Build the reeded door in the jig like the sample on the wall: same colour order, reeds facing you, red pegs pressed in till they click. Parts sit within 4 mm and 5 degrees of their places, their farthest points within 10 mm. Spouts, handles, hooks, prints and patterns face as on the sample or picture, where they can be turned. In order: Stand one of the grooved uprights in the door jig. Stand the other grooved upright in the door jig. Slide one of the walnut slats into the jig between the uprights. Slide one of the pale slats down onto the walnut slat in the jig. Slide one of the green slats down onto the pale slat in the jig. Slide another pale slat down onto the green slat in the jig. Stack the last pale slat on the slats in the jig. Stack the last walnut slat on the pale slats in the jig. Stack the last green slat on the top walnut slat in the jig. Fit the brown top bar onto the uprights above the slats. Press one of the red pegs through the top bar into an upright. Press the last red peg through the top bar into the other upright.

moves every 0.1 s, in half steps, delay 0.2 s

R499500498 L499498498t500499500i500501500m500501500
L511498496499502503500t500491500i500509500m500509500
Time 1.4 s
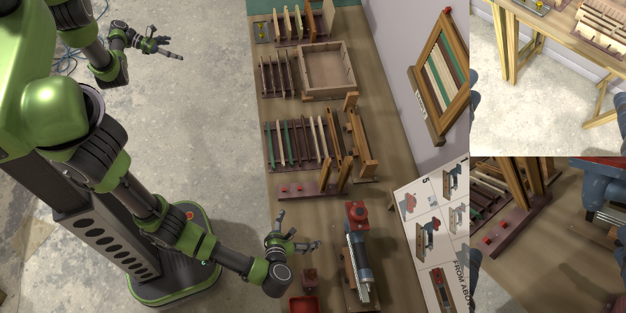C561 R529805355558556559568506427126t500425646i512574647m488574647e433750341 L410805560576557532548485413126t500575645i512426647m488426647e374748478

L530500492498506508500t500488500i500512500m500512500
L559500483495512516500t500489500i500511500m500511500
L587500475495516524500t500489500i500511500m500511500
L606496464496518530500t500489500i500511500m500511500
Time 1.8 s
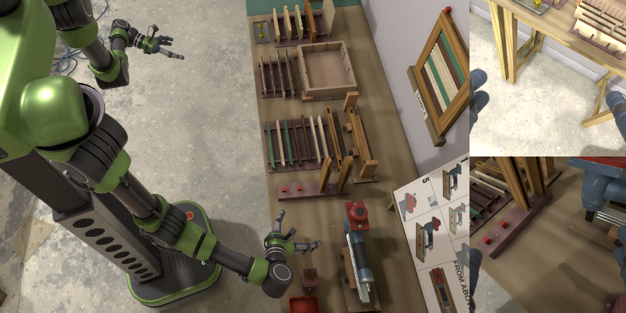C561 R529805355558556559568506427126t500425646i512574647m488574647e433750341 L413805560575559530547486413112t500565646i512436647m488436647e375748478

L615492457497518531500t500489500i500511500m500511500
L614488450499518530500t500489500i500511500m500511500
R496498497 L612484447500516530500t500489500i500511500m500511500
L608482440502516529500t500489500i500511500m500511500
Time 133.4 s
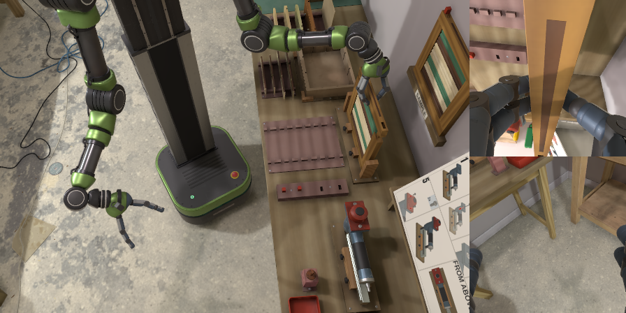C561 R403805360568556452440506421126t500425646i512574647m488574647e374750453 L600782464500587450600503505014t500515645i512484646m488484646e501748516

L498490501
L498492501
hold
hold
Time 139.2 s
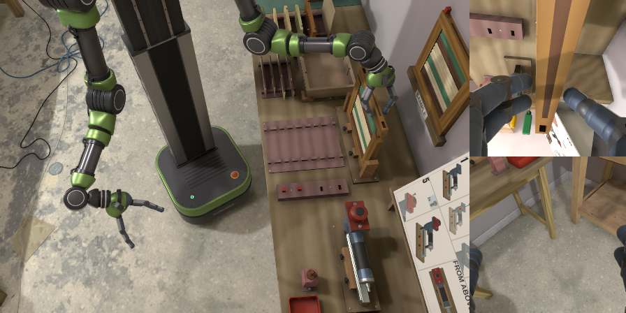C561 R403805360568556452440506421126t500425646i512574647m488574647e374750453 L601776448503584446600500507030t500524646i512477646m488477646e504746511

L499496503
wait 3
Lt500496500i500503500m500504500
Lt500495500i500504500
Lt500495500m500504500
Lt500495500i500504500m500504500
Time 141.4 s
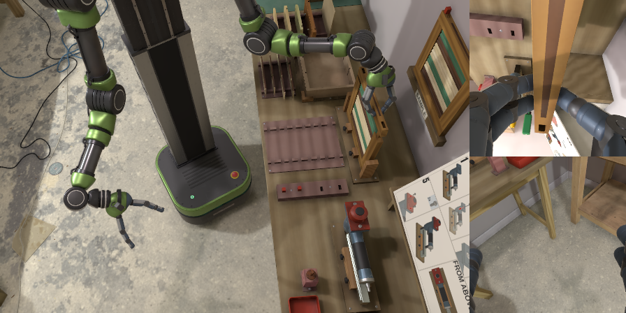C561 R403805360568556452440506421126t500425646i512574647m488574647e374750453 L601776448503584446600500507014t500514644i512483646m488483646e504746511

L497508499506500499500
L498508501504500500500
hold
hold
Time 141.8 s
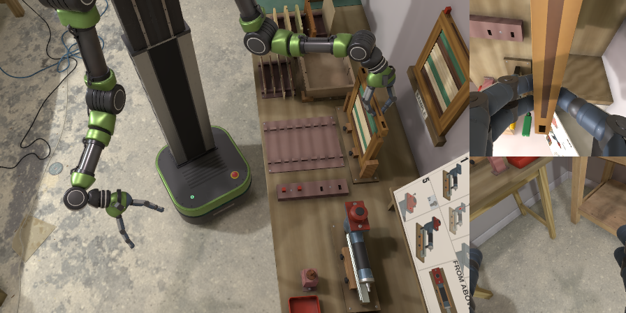C561 R403805360568556452440506421126t500425646i512574647m488574647e374750453 L601777448504585447600500507014t500514644i512483646m488483646e504746511

hold
hold
L498502505t500490496i500509497m500510497
L497500504t500499500i500501500m500501500
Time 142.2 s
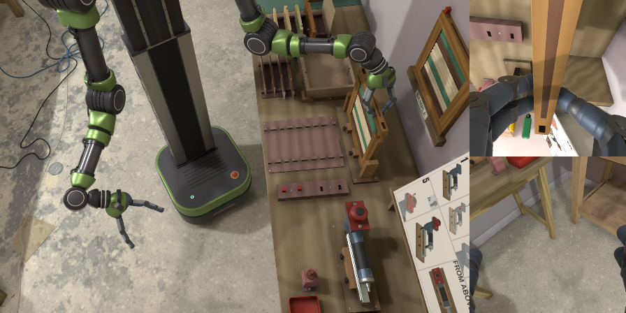C561 R403805360568556452440506421126t500425646i512574647m488574647e374750453 L601777448503585448600500506014t500514644i512483646m488483646e504746511

Lt500501500i500499500m500499500
Lt500502500i500497500m500497500
L497500504t500503500i500496500m500496500
hold
L497492504t500503500i500499500m500499500
L498482501t500503500
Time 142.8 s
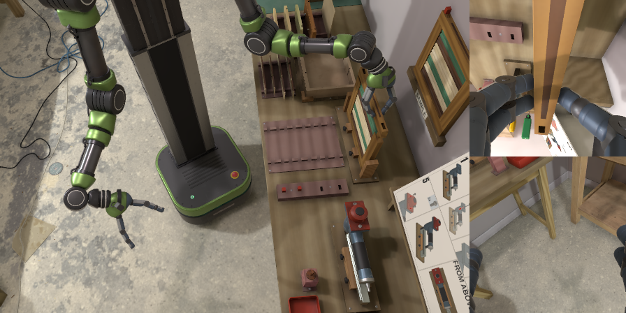C561 R403805360568556452440506421126t500425646i512574647m488574647e374750453 L601777448503586448600500507020t500517645i512480646m488480646e504746511

L499464498504500500500t500503500i500499500
L500452496512500500500t500503500m500499500
L500452491521500500500t500502501
L499462487525500500500
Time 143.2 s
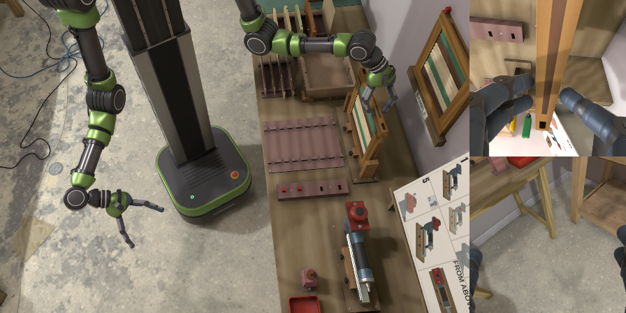C561 R403805360568556452440506421126t500425646i512574647m488574647e374750453 L601775448503586449600500507025t500521645i512479646m488479647e505746511

L499474487523500501500
L499486489519500501500
L498492497
hold
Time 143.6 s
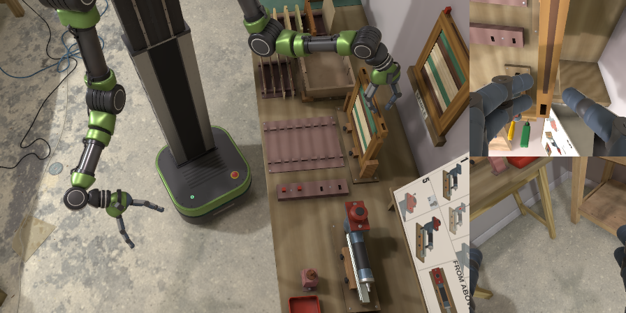C561 R403805360568556452439506421126t500425646i512574647m488574647e374750453 L601769446503591459600500507028t500523646i512478647m488478647e509744506

hold
hold
hold
hold
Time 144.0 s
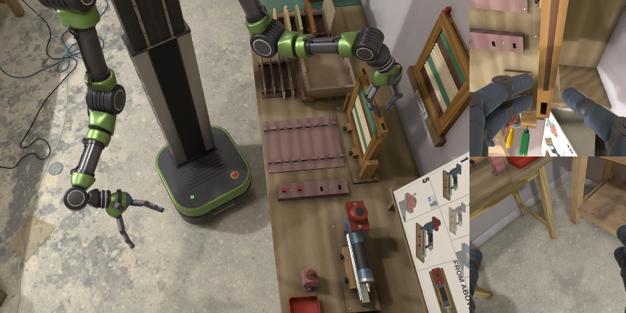C561 R403805360568556452440506421126t500425646i512574647m488574647e374750453 L601768446503593464600500507028t500523646i512478647m488478647e510743505

hold
L499498498504500500500t500495500i500504500m500504500
L499498494510500501500t500494500i500505500m500505500
L499496487519500501500t500494500m500505500
L499496482529500502500t500494500i500505500m500505500
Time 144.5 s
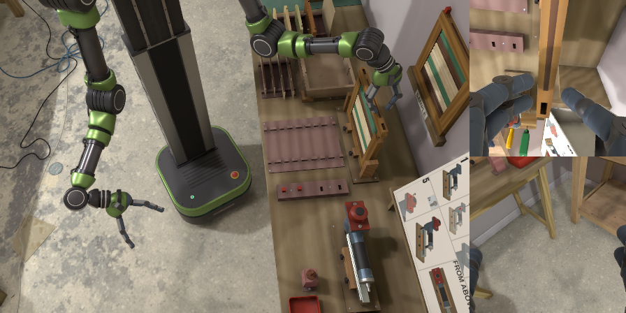C561 R403805360568556452440506421126t500425646i512574647m488574647e374750453 L601768446503594465600500507024t500521646i512479647m488479647e510743505

L499494478535500501500t500494500i500505500m500505500
L498496476535500501500t500494500i500505500m500505500
L498496480530500501500t500494500i500505500m500505500
L498496488521500500500t500494500i500505500m500505500
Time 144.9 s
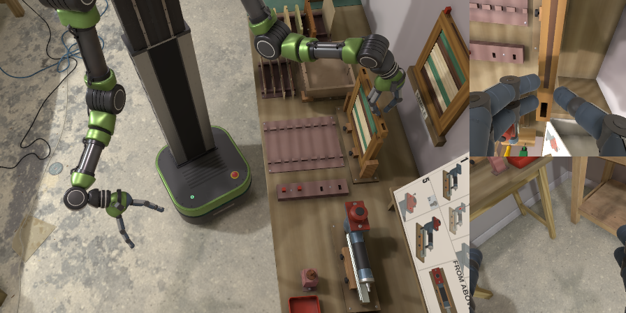C561 R403805360568556452439506421126t500425646i512574647m488574647e374750453 L601768443501598480600500507011t500513646i512485647m488485647e513740499

L497496495512500500500t500494500i500505500m500505500
L497496499i500505500m500505500
Li500505500m500505500
Lt500498499i500501499m500501499
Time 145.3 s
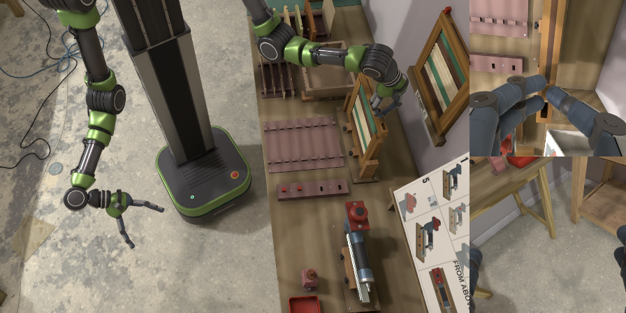C561 R403805360568556453440506421126t500425646i512574647m488574647e374750453 L601767440501600491600500506000t500506646i512491647m488491647e516736494

Lt500493497i500505498m500505498
Lt500487493i500509496m500510496
Lt500480487i500516492m500516492
Lt500486492i500511495m500512495
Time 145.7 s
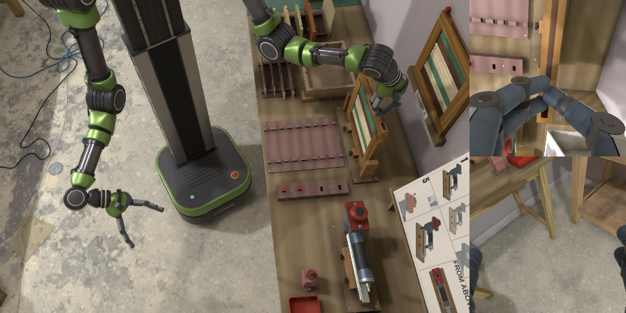C561 R403805360568556452440506421126t500425646i512574647m488574647e374750453 L601767440501600492600500506000t500503645i512494646m488494646e516736493

L499504503t500494497i500505498m500506498
L502514503t500501500i500499500m500499500
L502522503t500502500i500499500m500499500
L502522503t500501500i500499500
L501518502
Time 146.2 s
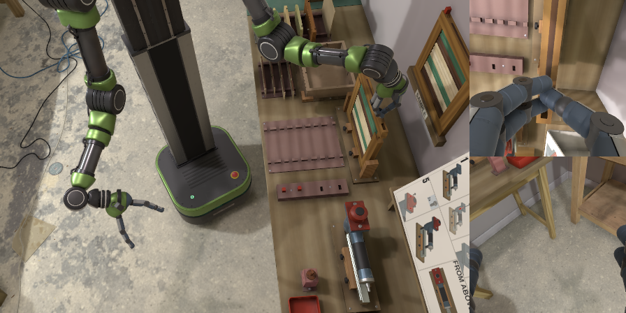C561 R403805360568556452440506421126t500425646i512574647m488574647e374750453 L601768440501600492600500506000t500502644i512495646m488495646e516736493

L501514502
L498514501
L497514502t500496498i500503499m500503499
L497516502t500487494i500510496m500510496
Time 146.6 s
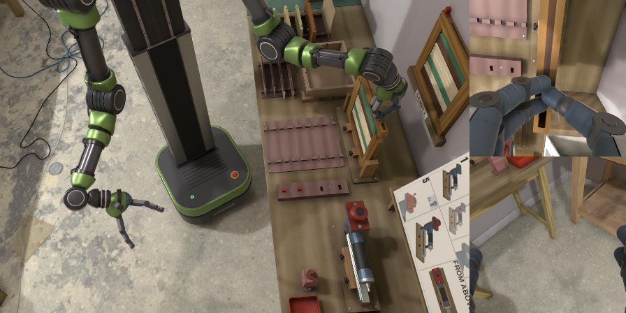C561 R403805360568556452440506421126t500425646i512574647m488574647e374750453 L602771441501600492600500506000t500503644i512494645m488495646e516737494

L499518503t500480489i500515493m500516492
L499516503t500481490i500513494m500513493
Lt500484491
Lt500485490i500512494m500513493
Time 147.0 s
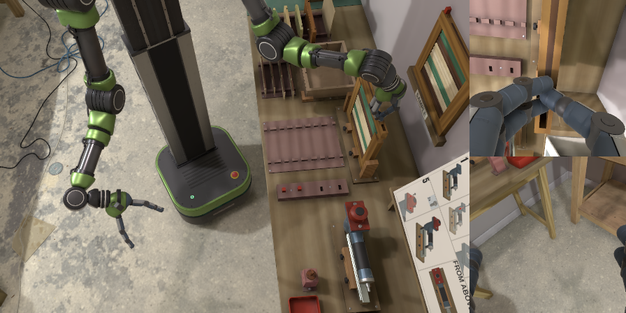C561 R402805360568556452440506421126t500425646i512574647m488574647e374750453 L602773440501600492600500506000t500500643i512497644m488497645e516737494

Lt500484490i500513494m500514493
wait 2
L498510505
L498512505
L498516505
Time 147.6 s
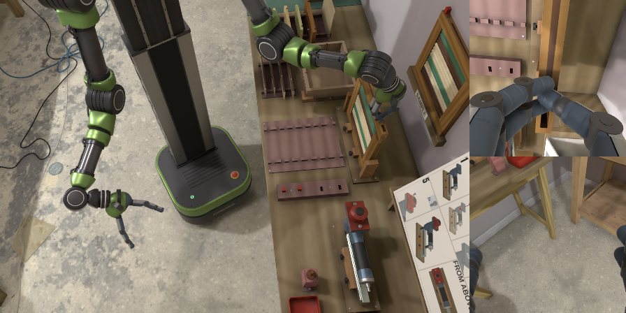C561 R402805360568556452440506421126t500425646i512574647m488574647e374750453 L602773440501600492600500506000t500499642i512497644m488497645e516737494

L498516505
L498516505
L499514503
L499512503
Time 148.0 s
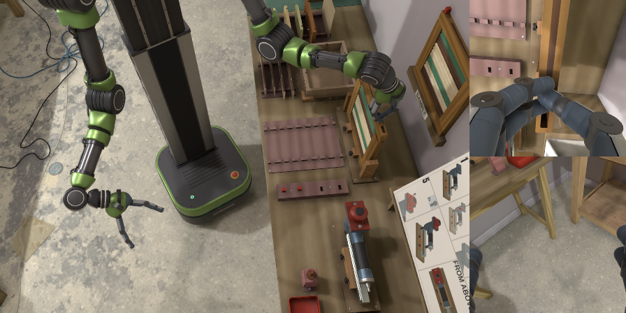C561 R402805360568556452440506421126t500425646i512574647m488574647e374750453 L601775440501600492600500506000t500499642i512498644m488497645e515737494

hold
hold
hold
hold
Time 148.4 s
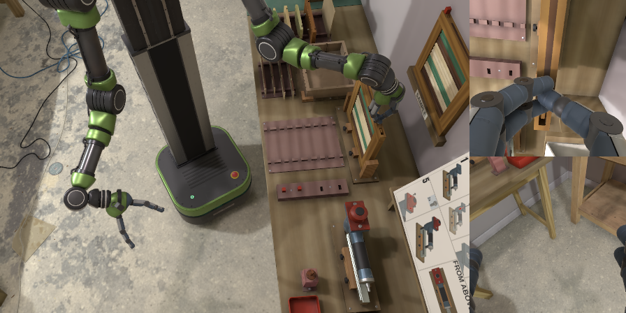C561 R403805360568556452440506421126t500425646i512574647m488574647e374750453 L602777441500600492600500507000t500499642i512497644m488497645e515737494

L497488504t500487492i500511495m500511494
L494478501t500501498i500500499m500500498
L479476496497496502500t500516502i500488502m500488501
L459484488492494502500t500519502i500484502m500484502
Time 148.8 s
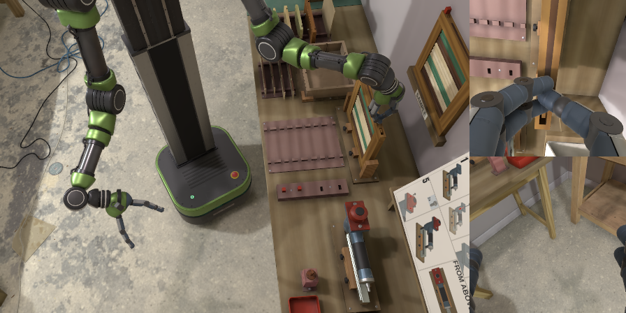C561 R403805360568556452440506421126t500425646i512574647m488574647e374750453 L601776441501600492600500506000t500499642i512497645m488497645e515737495

L431504479487488505500t500517503
L406524470483486507500m500493501
L391544464480482509500
L387560462477482508500i500499500
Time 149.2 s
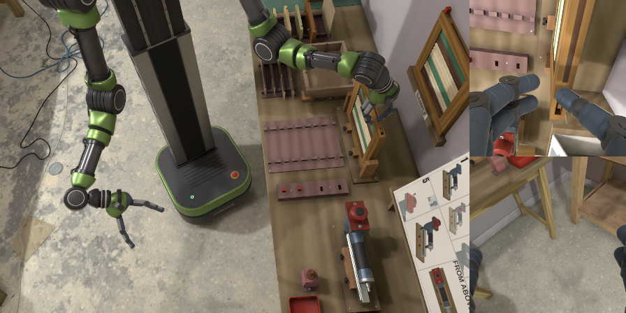C561 R403805360568556452440506421126t500425646i512574647m488574647e374750453 L595774438500599487599502511018t500518645i512483647m488482646e512739495

L392574462477482508500
L399584462477482508500t500499500i500501500
L407594465477482508500
L413602466477484508500
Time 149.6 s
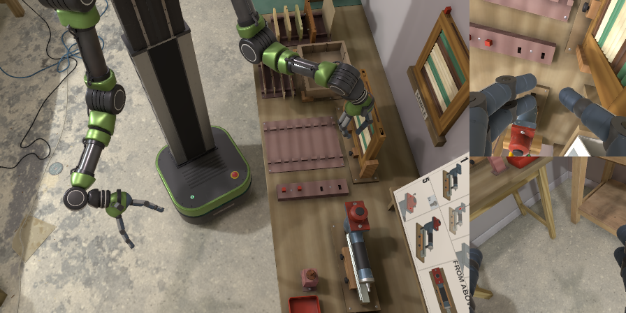C561 R402805360568556452440506421126t500425646i512574647m488574647e374750453 L577784431498597475598508520021t500520645i512481647m488482647e501745500

L415604467477484508500
L415604467477484508500
L413602466477482508500
L410600465476482506500
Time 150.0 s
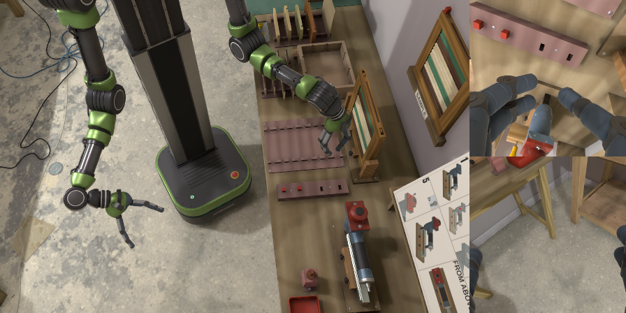C561 R403805360568556452440506421126t500425646i512574647m488574647e374750453 L562801424497593462595515528020t500519645i512482647m488482647e492748505

L407596465476482506500
L409592464476482506500
L421590464480484504500
L438584463483486503500
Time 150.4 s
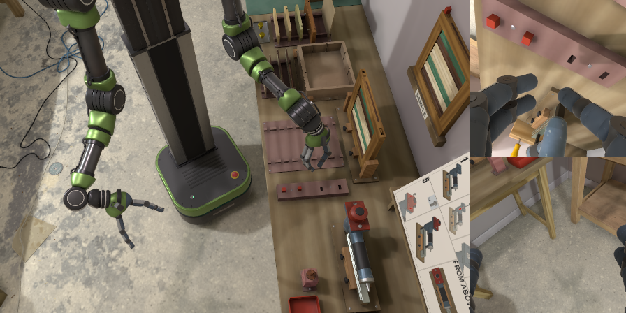C561 R402805360568556452440506421126t500425646i512574647m488574647e374750453 L548817417498587450591522535020t500519645i512482647m488482647e486750509

L460570469
L480550477
L491528489
L498512497
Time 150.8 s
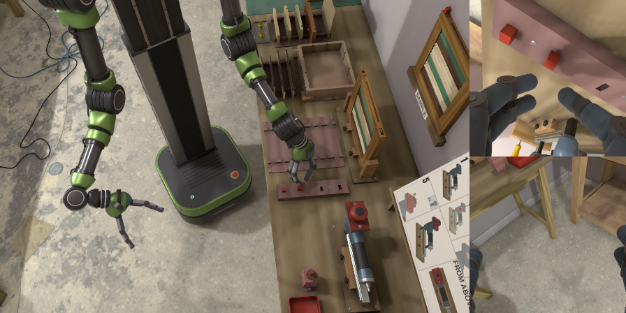C561 R402805360568556452439506421126t500425646i512574647m488574647e374750453 L538831411501582443588527540020t500519645i512482647m488482647e484750508

hold
hold
hold
hold
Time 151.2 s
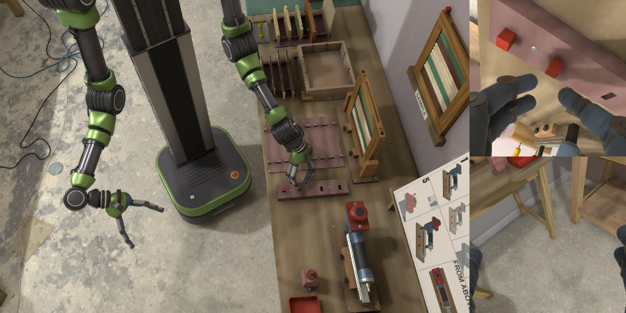C561 R402805360568556452440506421126t500425646i512574647m488574647e374750453 L538833410501582443588527540020t500519645i512482647m488482647e485749506

hold
hold
L501500502
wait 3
L500508500
L501516497498498501500
L499528494
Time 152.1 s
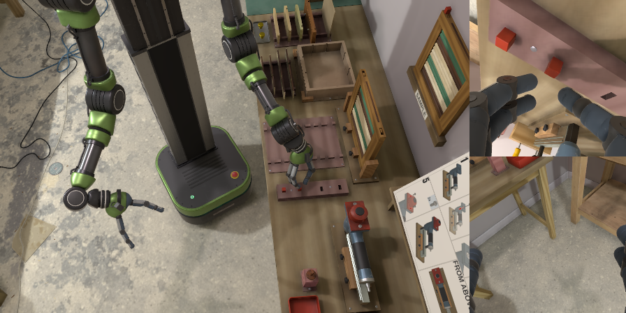C561 R402805360568556452440506421126t500425646i512574647m488574647e374750453 L538833410501582443588527540020t500519645i512482647m488482647e485749505

L501534493
L499532494
L501526497
hold
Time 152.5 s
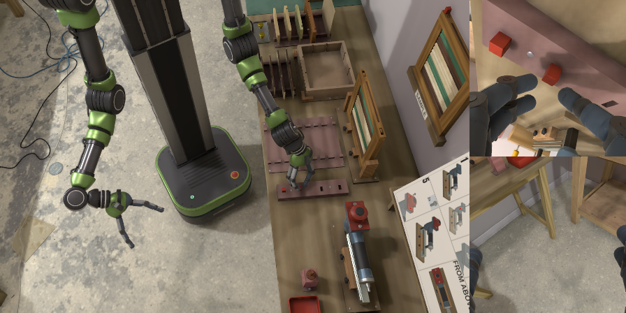C561 R402805360568556452440506421126t500425646i512574647m488574647e374750453 L538837409501582442587527540020t500519645i512482647m488482647e486749503

hold
L499500503
Lt500501501
hold
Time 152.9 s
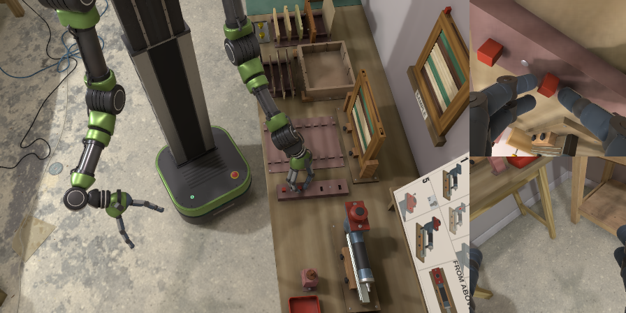C561 R402805360568556452440506421126t500425646i512574647m488574647e374750453 L538840408501582442587527540020t500518645i512482647m488482647e487748500

hold
Lt500495500i500505500m500505500
hold
Lt500495500i500505500m500505500
Lt500495500i500505500m500505500
Lt500495500i500505500m500505500
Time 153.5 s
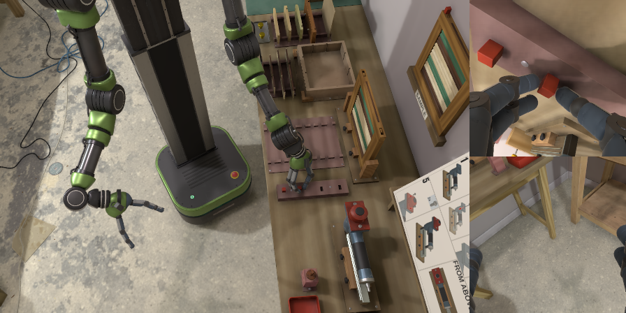C561 R402805360568556452440506421126t500425646i512574647m488574647e374750453 L538841408501582442587527540013t500515645i512485647m488485647e487748500

Lt500501500i500501500m500505500
Lt500501500m500505500
Lm500505500
Lt500498499i500503499m500501500
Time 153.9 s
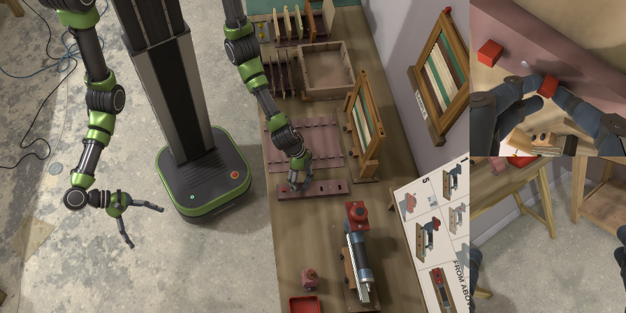C561 R402805360568556452440506421126t500425646i512574647m488574647e374750453 L538841408501582442587527540007t500513646i512487648m488490647e487748500

Lt500489496i500509497m500505497
Lt500482492i500515494m500510494
Lt500480490i500518492m500513493
L501492502i500520491m500510495
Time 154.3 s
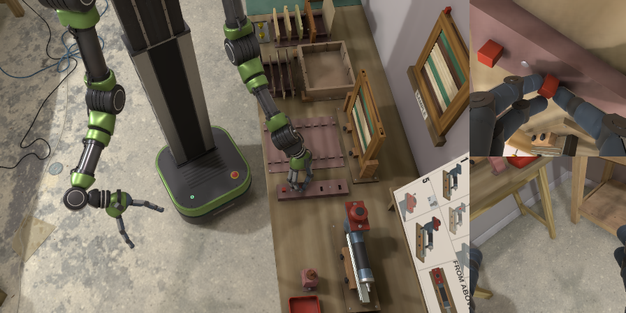C561 R402805360568556452440506421126t500425646i512574647m488574647e374750453 L538841408501582442587527540004t500512645i512487647m488494646e487748500

L501482502i500522490m500505498
L499468503m500502500
L499456503i500523489
L504440503
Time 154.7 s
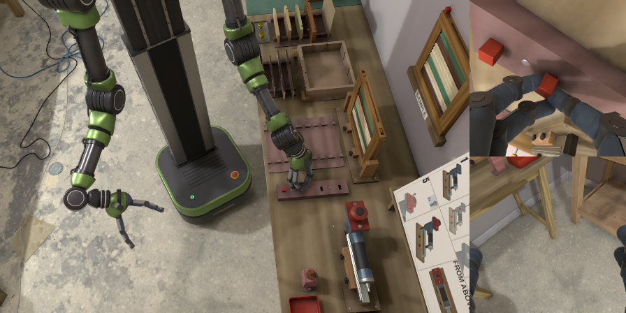C561 R402805360568556452440506421126t500425646i512574647m488574647e374750453 L538840408501582442587527540000t500508644i512486647m488501642e487748501

L510424506
L531410510
L554404518499500503500
L578404525500500504500
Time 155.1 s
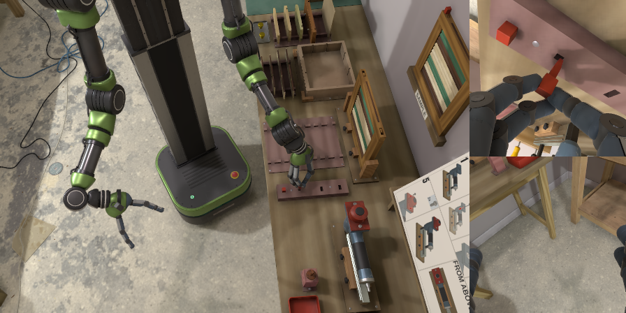C561 R402805360568556452440506421126t500425646i512574647m488574647e374750453 L538831408501582442587527540000t500508644i512486647m488501642e485749505

L592406529499500507500
L597408531499500507500t500484492i500524489m500501500
L598408532499500507500
L597408531
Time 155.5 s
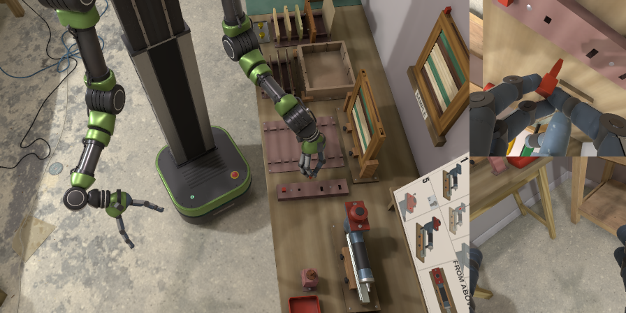C561 R402805360568556453440506421126t500425646i512574647m488574647e374750453 L549816412499582442587529540000t500508644i512486647m488501642e486749507

L597406531500500504500
L597406531500502504500
L595404532499502507500i500524488m500500501
L595404532
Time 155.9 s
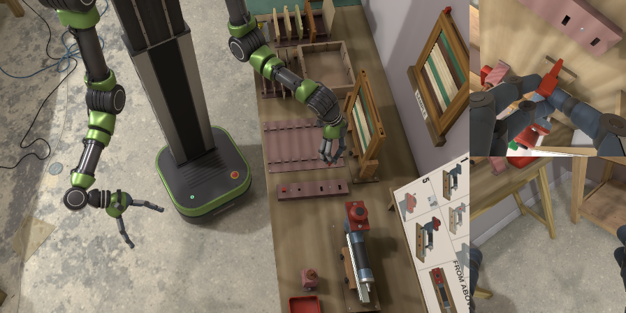C561 R403805360568556452440506421126t500425646i512574647m488574647e374750453 L565801417496581442586532540000t500508644i512486647m488501642e492748505

L594402530499500507500
L593402531
L591400532501500506500
L587408529
